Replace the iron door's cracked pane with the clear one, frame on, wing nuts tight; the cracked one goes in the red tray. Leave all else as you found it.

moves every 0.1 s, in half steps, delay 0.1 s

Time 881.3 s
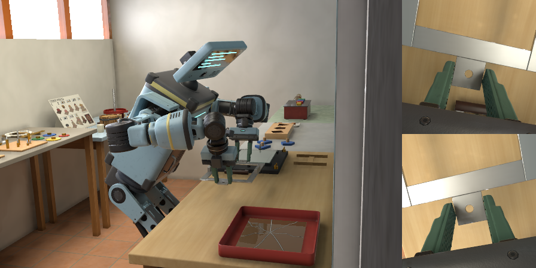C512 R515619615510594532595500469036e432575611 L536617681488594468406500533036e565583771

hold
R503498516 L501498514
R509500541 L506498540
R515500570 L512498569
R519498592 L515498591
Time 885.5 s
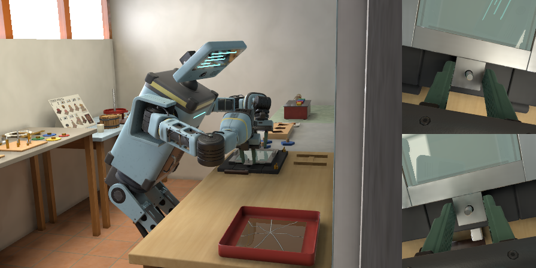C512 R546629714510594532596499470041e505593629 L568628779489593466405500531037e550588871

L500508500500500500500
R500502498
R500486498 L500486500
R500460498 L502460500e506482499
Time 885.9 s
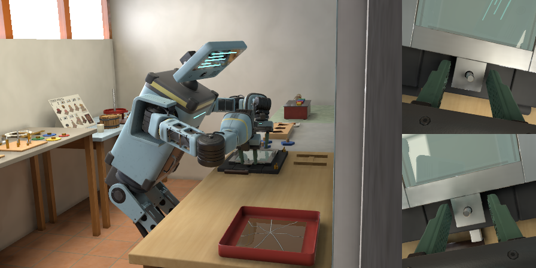C512 R547628713510594532596500470046e505593629 L568628779489593466405500531046e550588871

R521452492493500504486 L522452496508500498486e526480478
R553466479481500508500 L555466491521500494500
R581484467473500510500 L584488482531500492500
R592500460468500511500e551456549 L600502479534498489500
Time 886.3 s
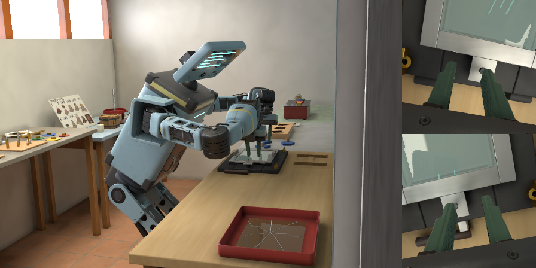C512 R557621709506598520596501470032e513585634 L578620777492597479405499531032e559585861

R586504462469500508500 L592504483532498489500
R571504469475500505500 L575504486529500490500
R545504480482500504500 L549504492519500492500
R520502490 L522502496509500496500
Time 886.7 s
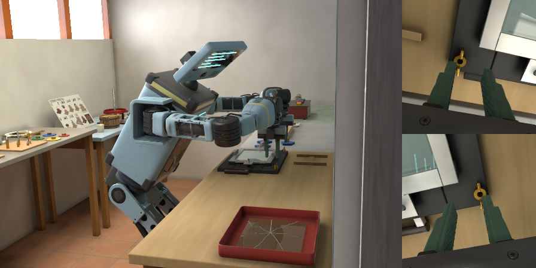C512 R571621703499600501595501470032e521579643 L594621774499600498405500531032e569584845

hold
L500500500
hold
R502510500500504500500 L500510502
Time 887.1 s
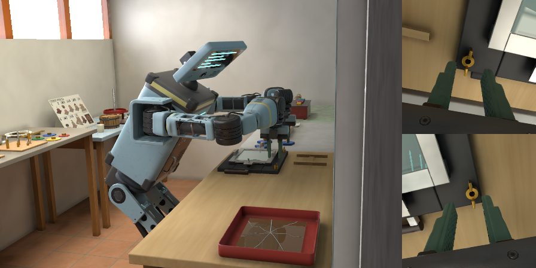C512 R572621702500600501595500470032e521579644 L595621774500600500405500531032e569584845

R504528499498508500500 L500526502
R504540497498508500500 L500536502500502498500
R504540499 L500536500
R502532500500502498500 L500528500
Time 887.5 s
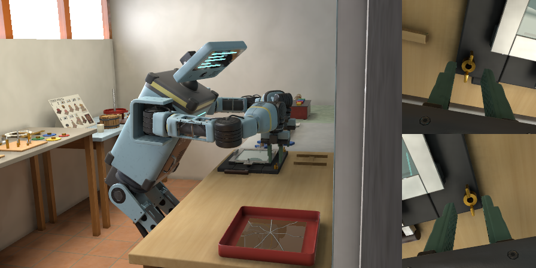C512 R573628702500600500594500466032e521582644 L595627774500600500405501531032e568587846

R500528500 L500524500
R500518500 L500518500
R500508500
L500502500
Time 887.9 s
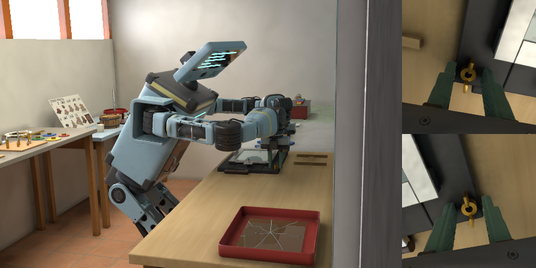C512 R573633702500600499594499465032e521584644 L595631774500600499405501531032e568588846

hold
hold
R500500500500500500468 L500500500500500500468
hold
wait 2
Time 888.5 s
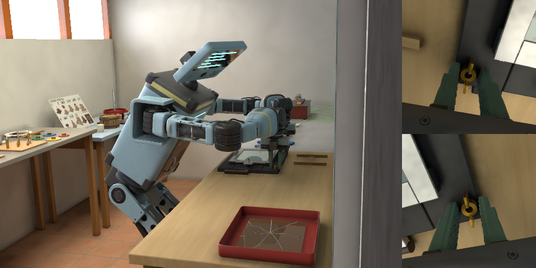C512 R573633702500600499594499465017e521584644 L595631774501600499405501531017e568588846

hold
hold
R500488500 L500488500
R500468500 L500468500
R493454504 L494454501e504474499
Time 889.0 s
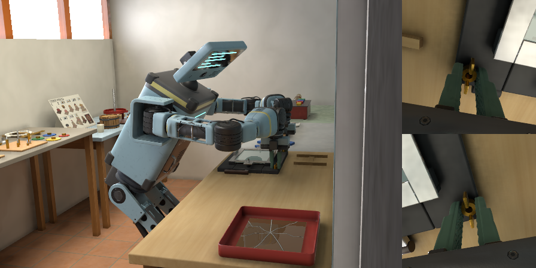C512 R573631702500600499594499465017e521583644 L595630774501600499405501531017e568587846

R480450510500498500500 L482452502
R461460516500496502500 L460460506500498502500
R442478526500494502500 L438476509
R435492530500494502500 L435490510
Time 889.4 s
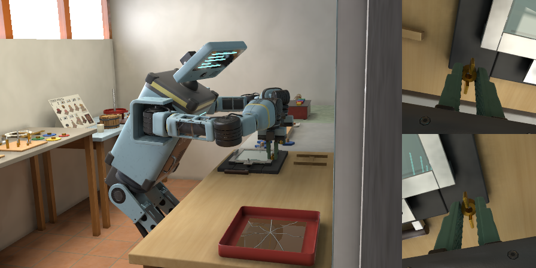C512 R567622705500600500594500467017e520579643 L589620775500600499405500531017e567583848

R446496526 L444498508500498502500
R466498515502498502500 L464498505
R485500507 L484500501
hold
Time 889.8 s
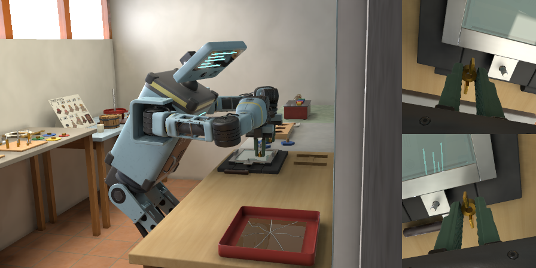C512 R557621709500600500595500470017e520580642 L579619777500600500405500530017e566583851

hold
hold
R481500506 L481500506
R461502510498500498500 L462502512
